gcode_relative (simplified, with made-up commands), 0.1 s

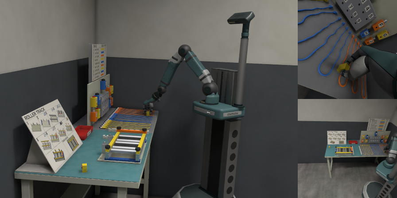R 302 -446 34, -15 -14 -98, 68 -73 0, 9, tips 15 30 124, 16 63 126, 7 44 64. Base. Camera 1641 1639 628, -53 -83 -19, -84 53 4

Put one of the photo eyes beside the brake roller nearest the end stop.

G91 G1 X0.1 Y0.0 Z11.4 A0.0 B0.0 C0.0 S0.0
